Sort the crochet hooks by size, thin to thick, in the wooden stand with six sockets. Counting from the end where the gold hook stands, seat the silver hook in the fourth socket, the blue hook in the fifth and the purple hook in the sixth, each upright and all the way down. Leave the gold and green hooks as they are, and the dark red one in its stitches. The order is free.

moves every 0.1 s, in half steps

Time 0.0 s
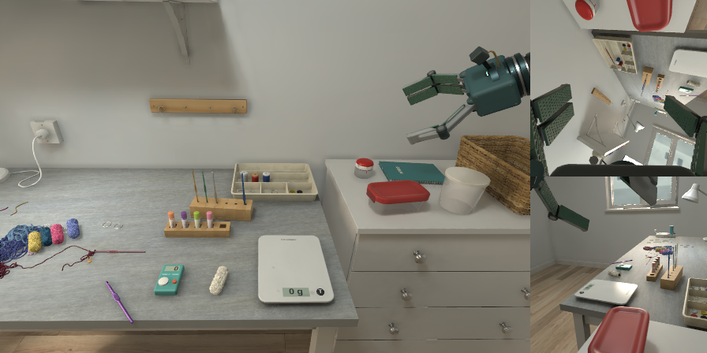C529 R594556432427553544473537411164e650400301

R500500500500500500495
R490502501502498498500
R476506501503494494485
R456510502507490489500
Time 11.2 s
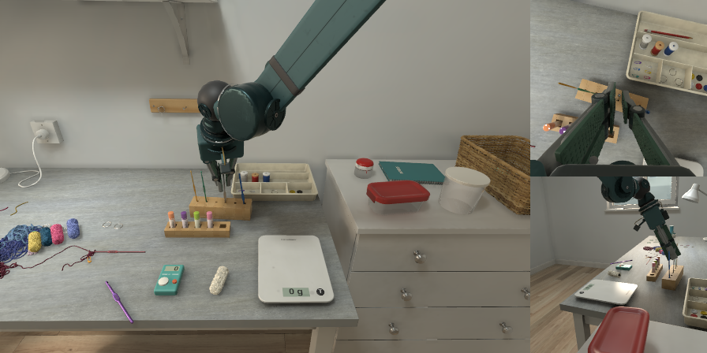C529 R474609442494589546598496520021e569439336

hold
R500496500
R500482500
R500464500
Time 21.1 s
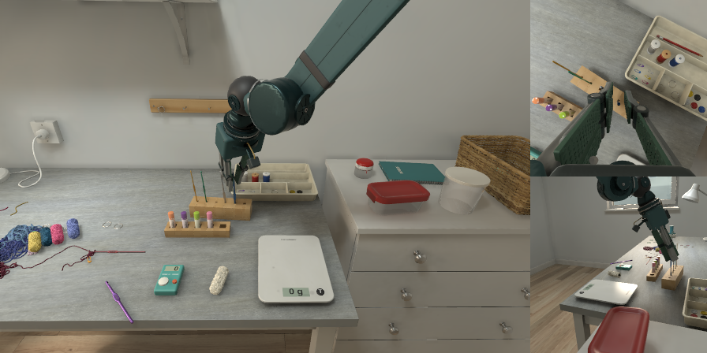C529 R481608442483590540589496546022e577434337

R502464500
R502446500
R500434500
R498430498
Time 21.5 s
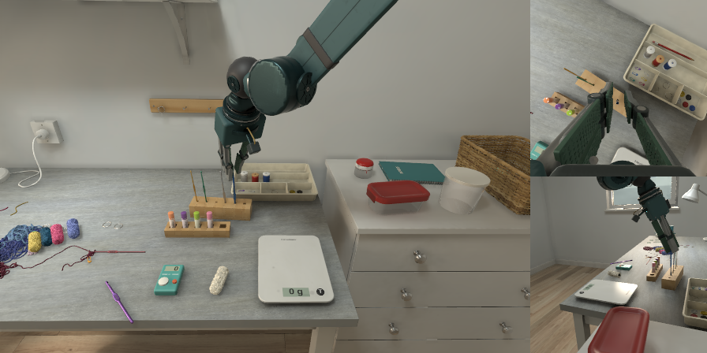C529 R481597442483590540589496546022e582429333

R492434485498498498503
R476454453494494497500
R460478423491492495505
R449506404491492495500
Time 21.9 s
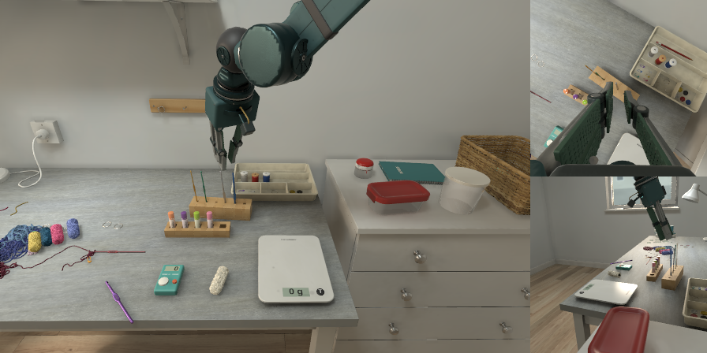C529 R478587435484592535587496549022e585424326

R447522398491492493507
R447528398489492493500
R446528396487492494500
R446530396485490494500
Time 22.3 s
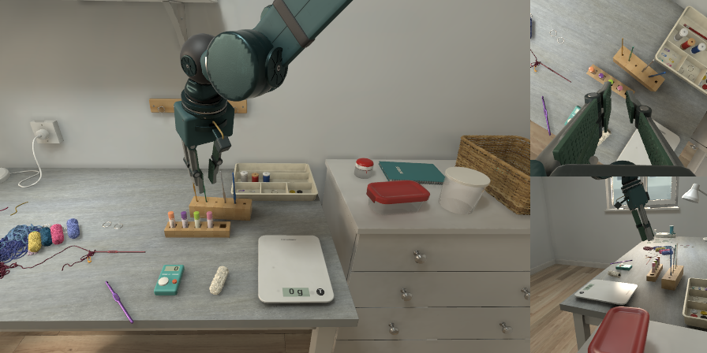C529 R465592410487595528584495555029e578426320

R446530396485490494503
R449528398485490492500
R448528396485490492500
R446530396483490494500
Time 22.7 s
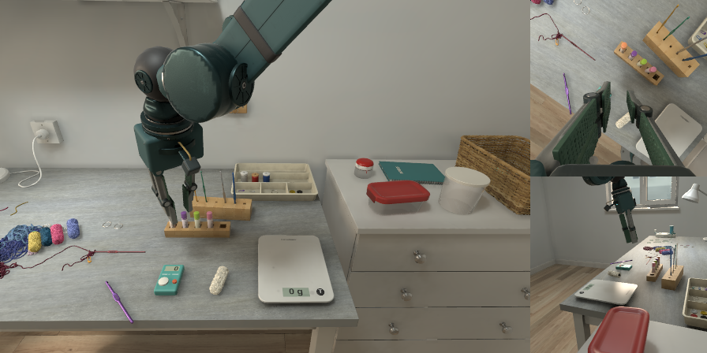C529 R455598390491598520580495560032e569429315

R447534398483492494504
R450542406485492492500
R454550411485492494500
R462554422487492496500
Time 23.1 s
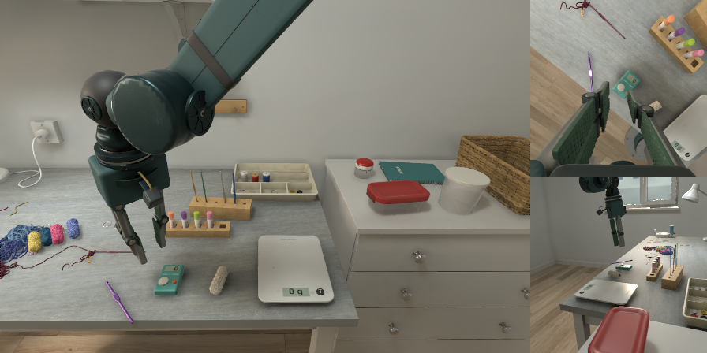C529 R443607366496599509575497566036e559436311

R468556436487492496503
R471562445489494495500
R474566455490496497500
R481564460492496497500
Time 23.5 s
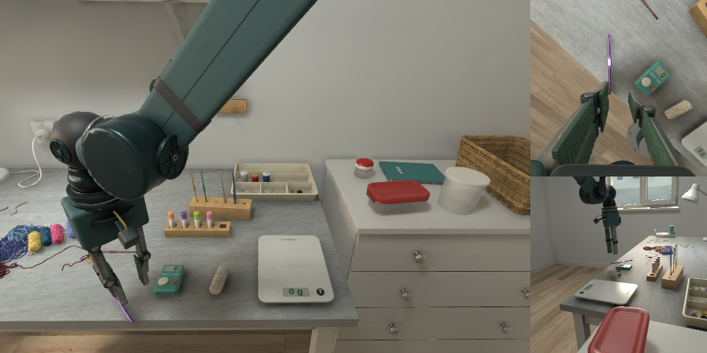C529 R436621354499600503572499569039e548445310

R487556475
R492542487
R500524498496500501500
R502510500
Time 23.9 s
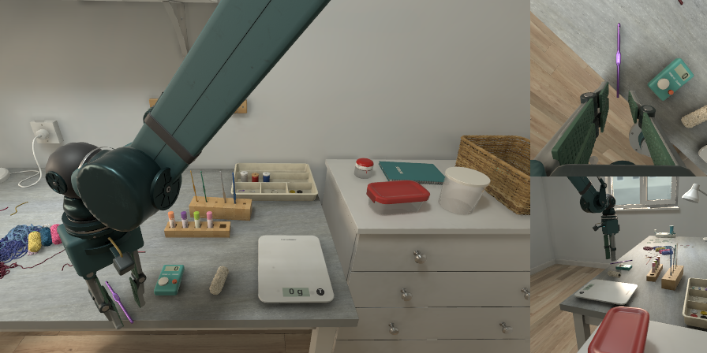C529 R435630350500600501571499570039e543451311

hold
hold
R500500500
R500502500500500500480
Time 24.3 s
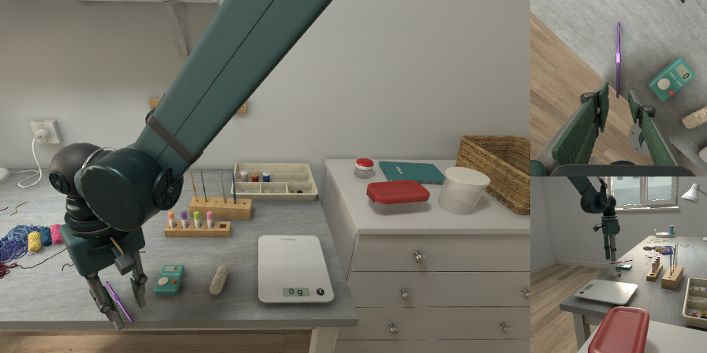C529 R435630350500600500571500570039e543451311

R498506500
R498510502
R498512502
R500512502
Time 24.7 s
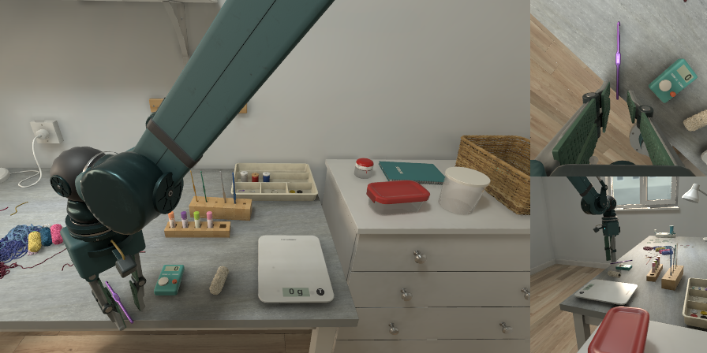C529 R435632350500600500571500570025e542453311

R500510500
R500510502
R498510500
R498510500
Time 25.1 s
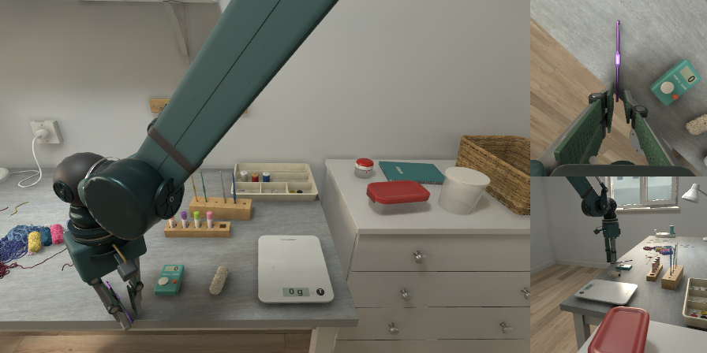C529 R435634351500600500571500570019e541454312

R500510500
R502512500
R500512500
R500512500
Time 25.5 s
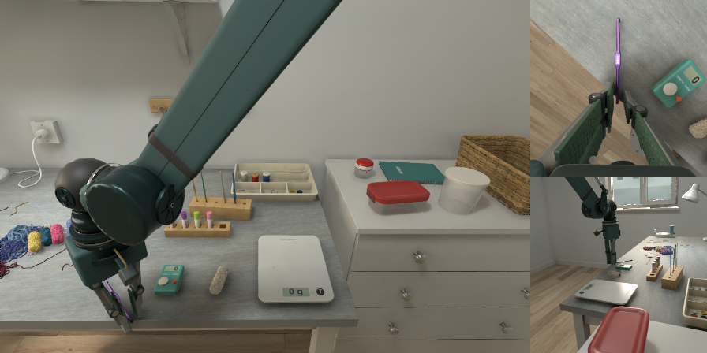C529 R435637351500600500571500570019e540456312

R500500500
hold
hold
hold
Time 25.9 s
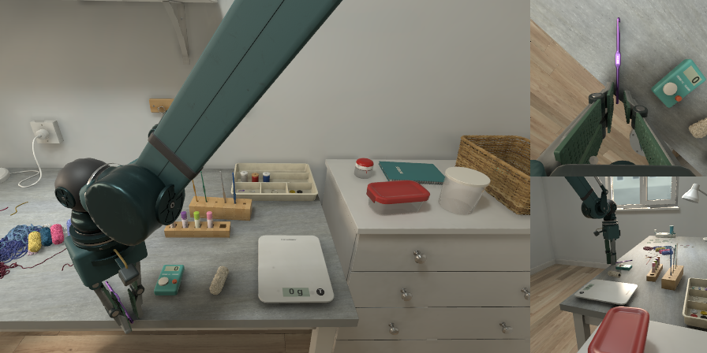C529 R435637351500600500571500570019e540455312

hold
hold
R500504500
R498506500500500500481
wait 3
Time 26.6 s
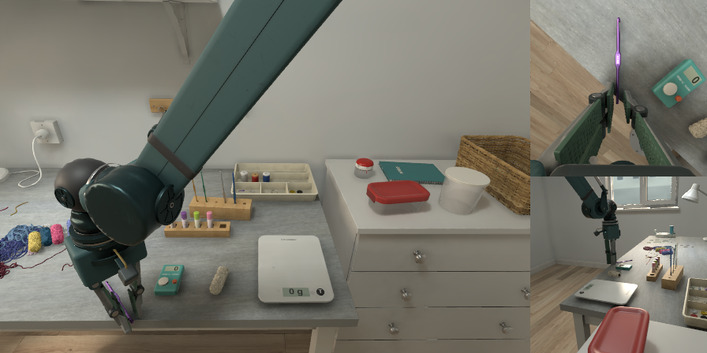C529 R435637351500600500571500570019e540456312

hold
R500504500
hold
hold
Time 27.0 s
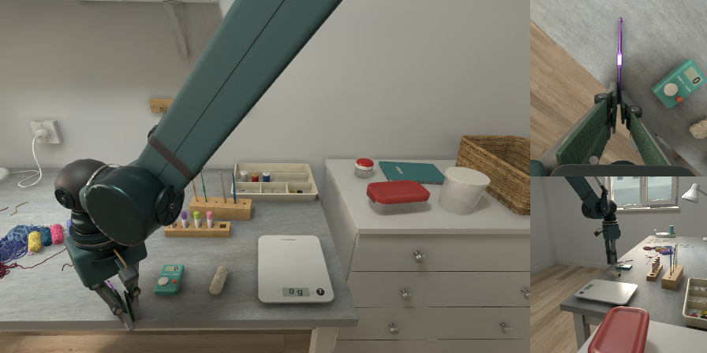C529 R434637351500600500571500570005e540456312

R500488500
R500470502
R504450503501494496500
R507438509505488489500
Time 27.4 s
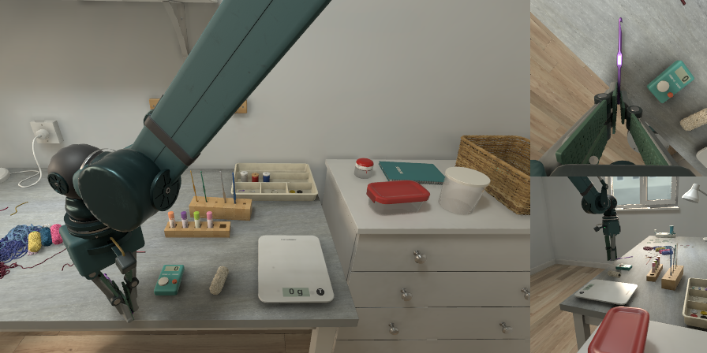C529 R435629351502600501569498572005e542452311

R514424516509480477500
R519414526512472468500
R526414533513466462500
R531424540515464460500
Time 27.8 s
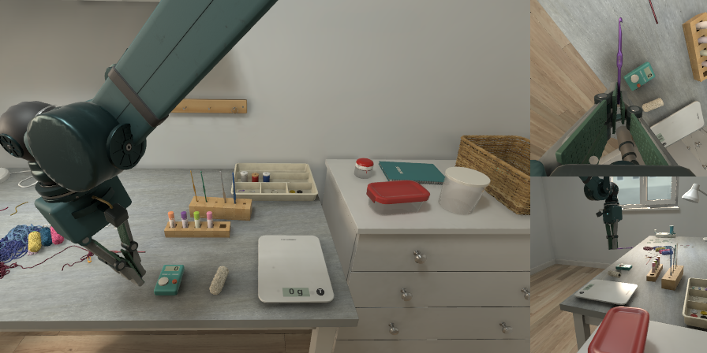C529 R439613356520598509552482583005e544449308

R534436546517462458500
R537446552516462456500
R542456557518462455500
R544464559518462455500
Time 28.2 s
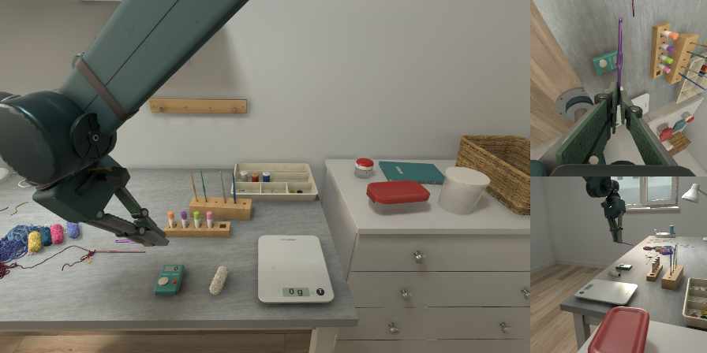C529 R449600369545584530514460591005e542451307

R546472563518462455500
R549478566518462455500
R549478566516462456500
R549478566517462458500
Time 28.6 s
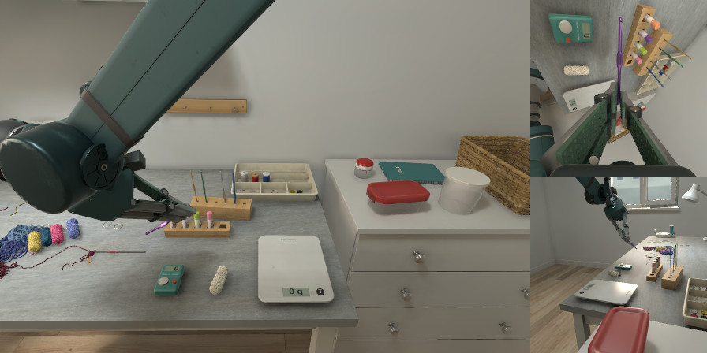C529 R459595384555565552475453585005e539454306

R549480566519462457500
R549480566519462457500
R549478568519462457500
R551478570517462458500
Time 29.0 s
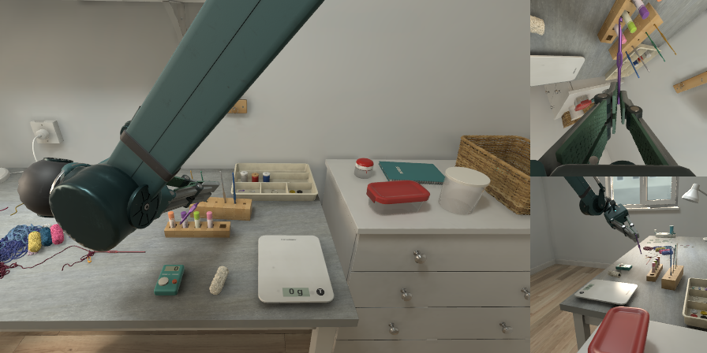C529 R470590399553541574439458567005e538455308

R554478576517464458500
R559478585517464459500
R560480589515464460500
R553486586515462460500
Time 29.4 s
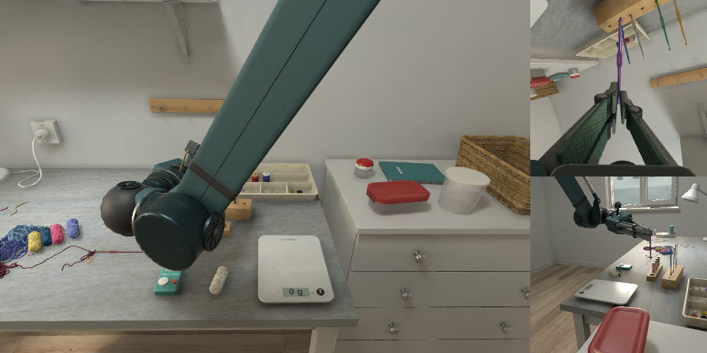C529 R481586415541520589415472546005e541455314

R540498577515462462500
R529506567514466464500
R518518558510472470500
R511528551507478479500
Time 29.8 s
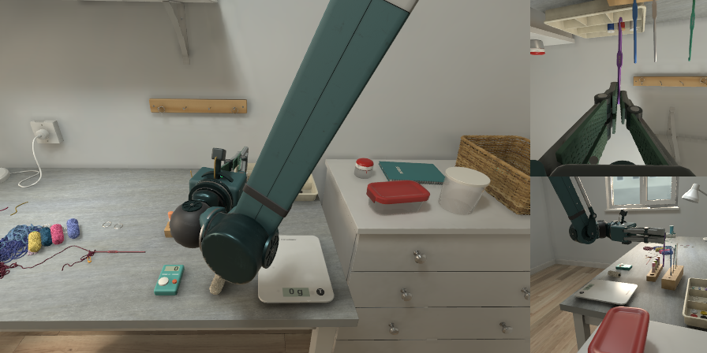C529 R488588432519502598402495519005e542459324

R507530537504486487500
R503530524501494494500
R502526514
R501522510
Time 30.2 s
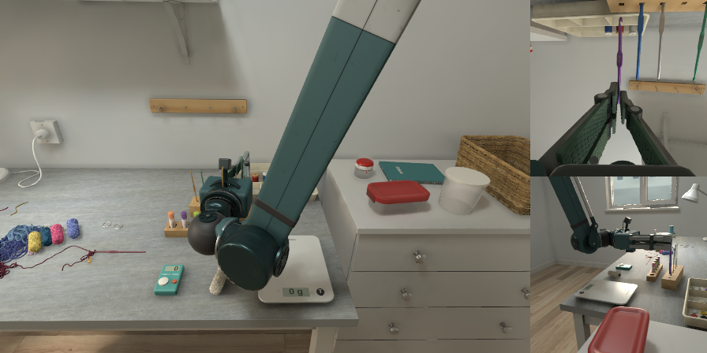C529 R489594437515499599401499515005e540465330

R501512504
R500504500
hold
hold
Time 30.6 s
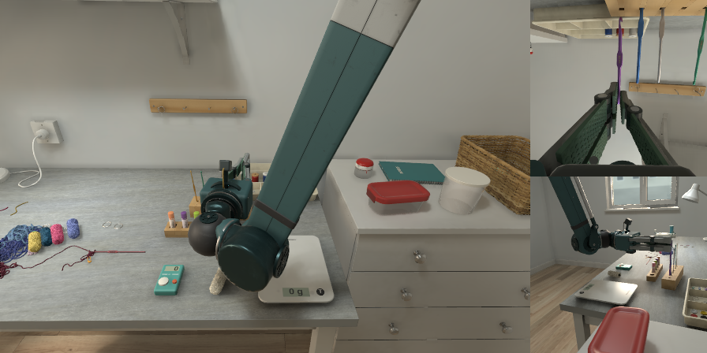C529 R489595438515500599401499515005e540466330

R500502500
R500506500500500498500
R498508500
R496510501
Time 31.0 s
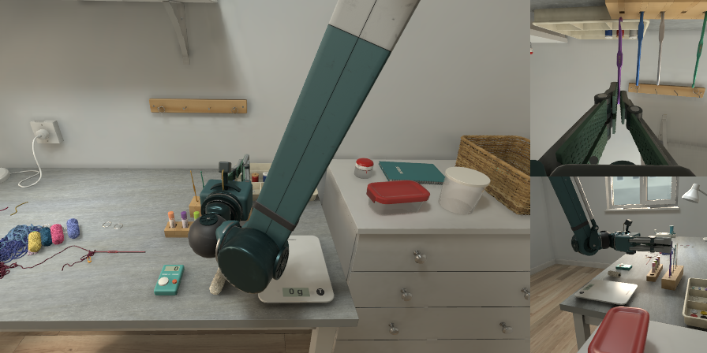C529 R489597438515500599401500515005e539467330

R498510500
R500508500
R500506500
R500504500
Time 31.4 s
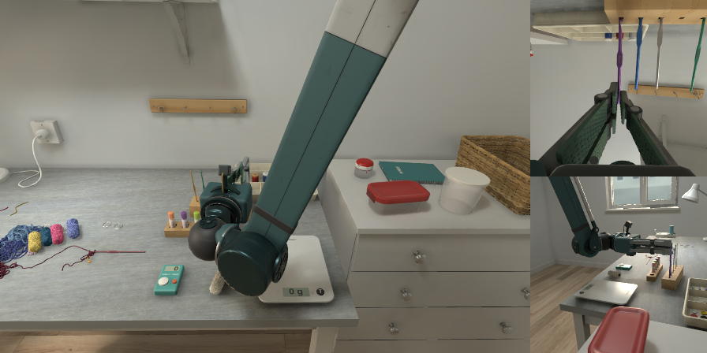C529 R489598438515500599401500515005e538469331

R500504500
R500506500
R500506500
R500506500
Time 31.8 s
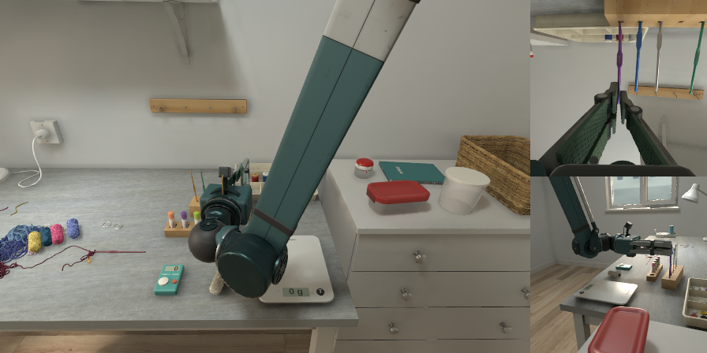C529 R489600437515500599401500515005e538470331

R500508500
R500510500
R500512500
R500512500
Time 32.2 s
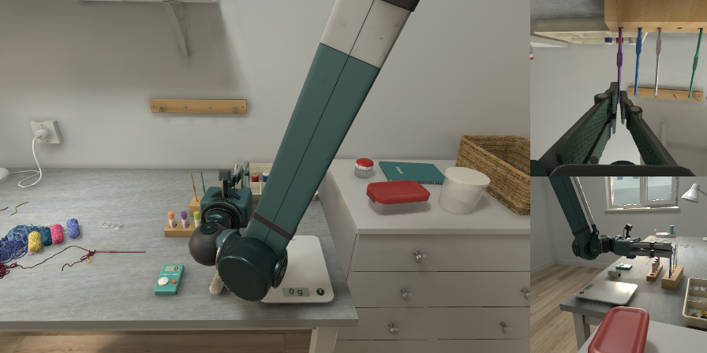C529 R489602438515500599401500515005e537471331

R500512500
R500512500
R500512500
R500510500
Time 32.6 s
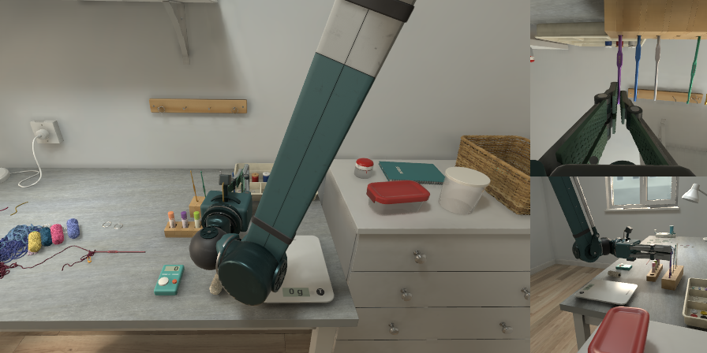C529 R489605437515500599401500515005e536474332

R500510500
R500510500
R500512500
R500512500
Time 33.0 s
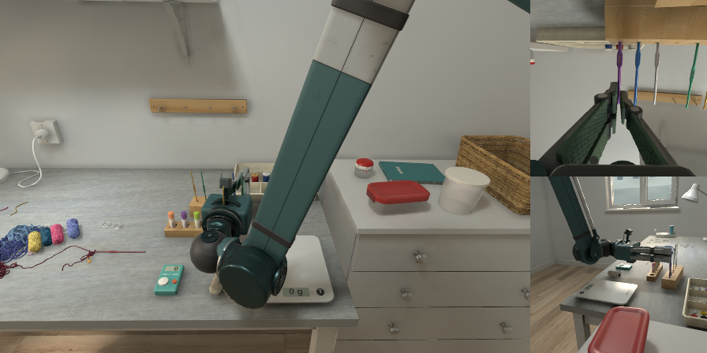C529 R489607437515500599401500515005e535476333

R500510500
R500500500
hold
hold
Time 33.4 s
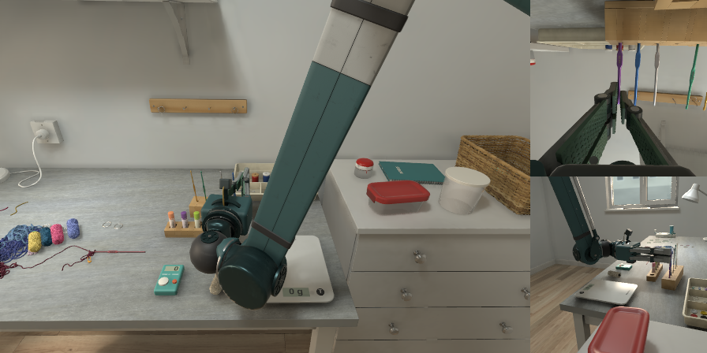C529 R489607437515500599401500515005e535476333

hold
hold
hold
R500500500500500500510
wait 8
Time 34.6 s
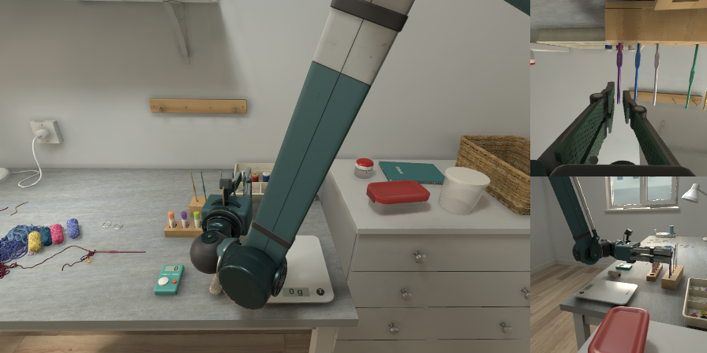C529 R489607437515500599401500515016e535476333

hold
hold
R497500490
R495498476500500500505
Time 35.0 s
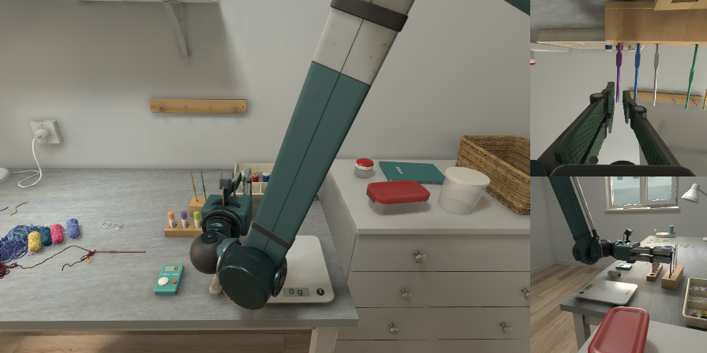C529 R489607437515500599401500515016e534476332

R495492462
R494484454500500500536
R491468447
R491450443500500500540
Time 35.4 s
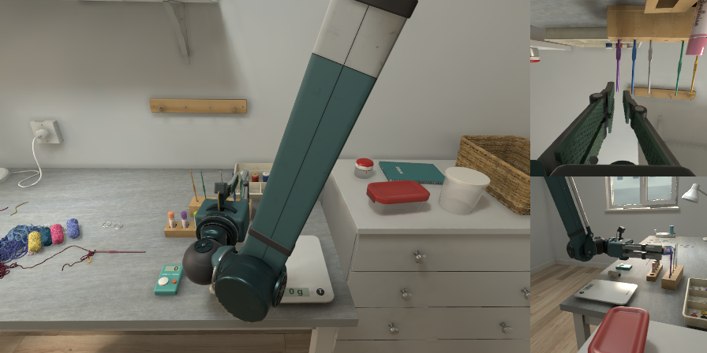C529 R487603427514500599401500514023e534472325

R493432448500502500540
R493420461502502500540
R494422472502500500540
R495434478502500500540
